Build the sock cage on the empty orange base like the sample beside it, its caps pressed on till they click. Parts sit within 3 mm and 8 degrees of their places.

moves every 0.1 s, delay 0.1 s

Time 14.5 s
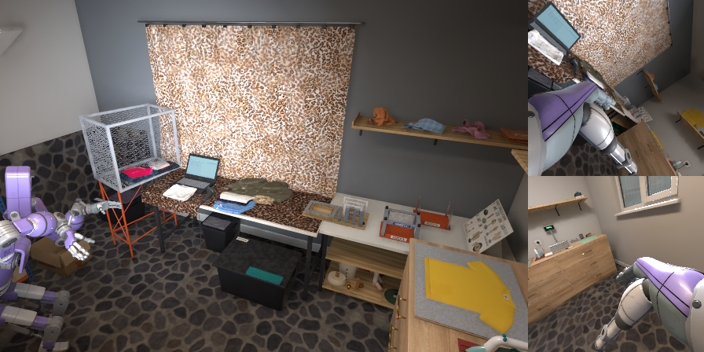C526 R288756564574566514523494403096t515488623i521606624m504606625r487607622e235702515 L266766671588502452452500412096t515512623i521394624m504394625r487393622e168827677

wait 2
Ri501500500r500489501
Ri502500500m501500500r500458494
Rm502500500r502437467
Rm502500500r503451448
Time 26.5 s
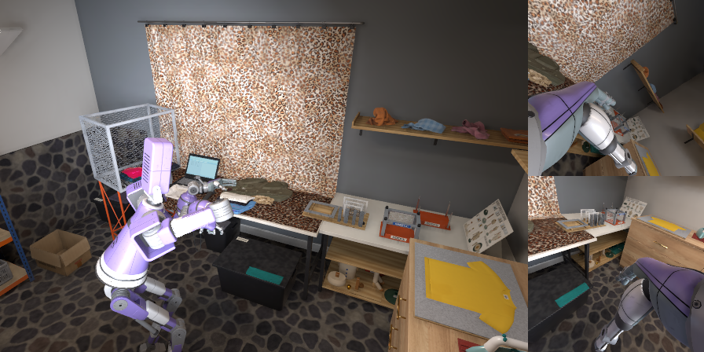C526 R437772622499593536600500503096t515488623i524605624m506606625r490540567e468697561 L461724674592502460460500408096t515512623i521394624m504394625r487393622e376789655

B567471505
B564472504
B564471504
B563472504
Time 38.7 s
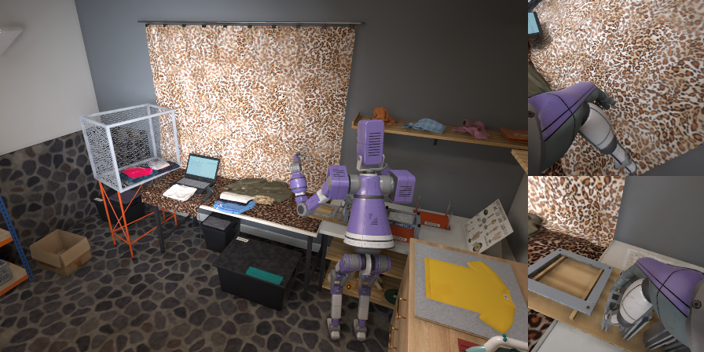C526 R647809748467593514540500592028t515523625i524566625m506567625r490540566e713731746 L580724797577502564564500423096t515512623i521394624m504394625r487393622e575781701

Rt501515497i499497499m500492498r500500497
Rt502522494i499493497m500490497
Rt502521494i499491497m500490496r500500497
Rm499489496r500500497
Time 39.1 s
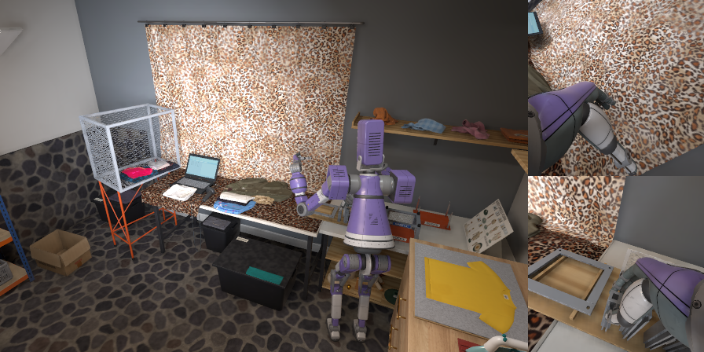C526 R647809748467593514540500592024t516526624i524566625m507566625r490540563e713731746 L580724797577502564564500423096t515512623i521394624m504394625r487393622e575781701

Rr500500497
R500499500r500500497
R500491500m500489496r500501497
R500482500
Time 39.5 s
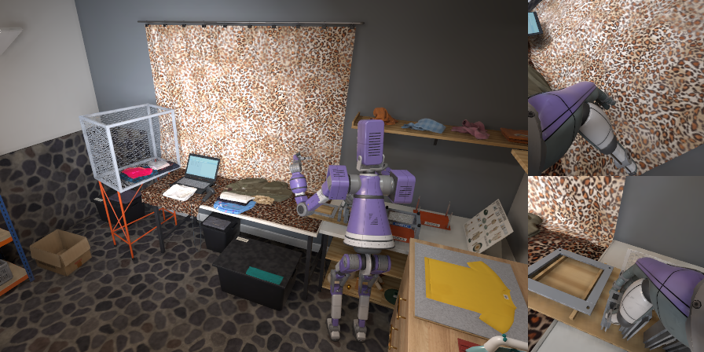C526 R647808748467593514540500592024t516526624i524566625m506566625r490541559e713730746 L580724797577502564564500423096t515512623i521394624m504394625r487393622e575781701

R499477500500501500500r500501498
R499473500500503500500
R500463500500509500500t501520494r500501498
R500452500500515500500
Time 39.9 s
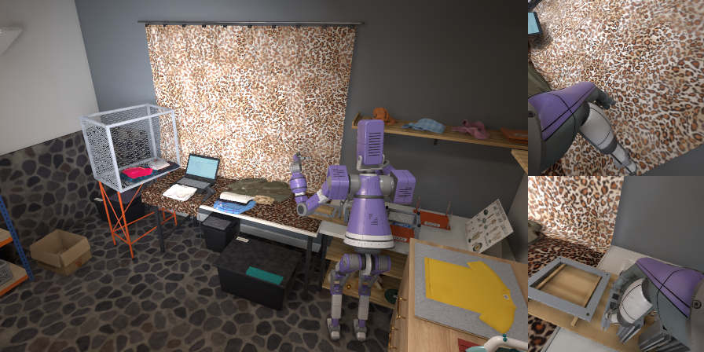C526 R647795748468593517546500589024t516526624i524566625m506566625r490542557e714724747 L581724797577502564564500423096t515512623i521394624m504394625r487393622e575781701

R500446499500519500500e487472501
R503443499500523500500e482454499
R520448499500527499500e490438494
R538460499499530499500e503436488 Le500500500
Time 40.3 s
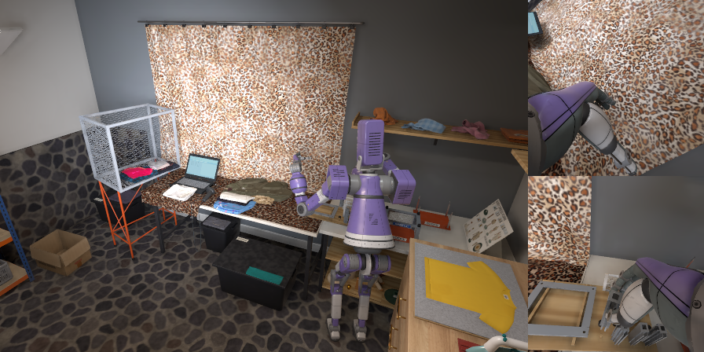C526 R651772748475593526573500569024t515526624i524566625m506566625r490542556e709705746 L580724797577502564564500423096t515512623i521394624m504394625r487393622e575781701

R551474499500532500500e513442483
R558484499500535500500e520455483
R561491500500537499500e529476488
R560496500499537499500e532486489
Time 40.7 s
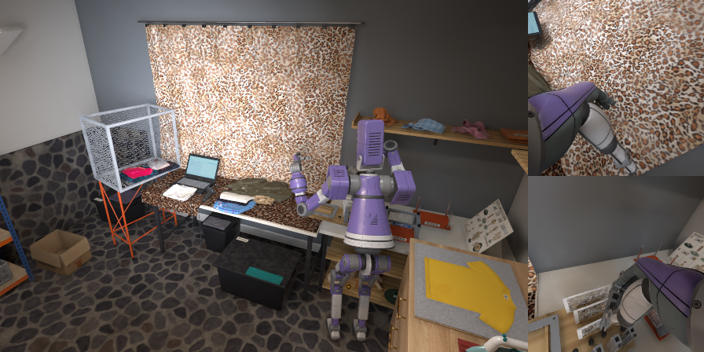C526 R675763748491593535597500525024t515526624i524566625m506566625r490542556e718687739 L580724797577502564564500423096t515512623i521394624m504394625r487393622e575781701

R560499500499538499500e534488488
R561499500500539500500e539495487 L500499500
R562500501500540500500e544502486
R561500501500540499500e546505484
